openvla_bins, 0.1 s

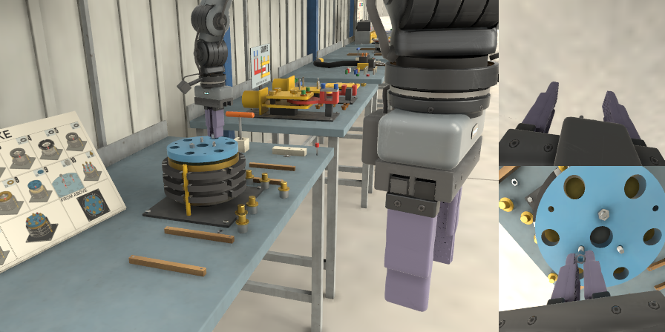R -91 -91 1281, 3 95 32, -76 -18 62, 12. L 130 75 363, 3 95 32, 56 -28 78, 64. Base. Camera 523, -3 -95 -32

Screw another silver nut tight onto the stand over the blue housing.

127 128 128 127 108 121 22 128 128 128 128 128 128 174 128 128 128
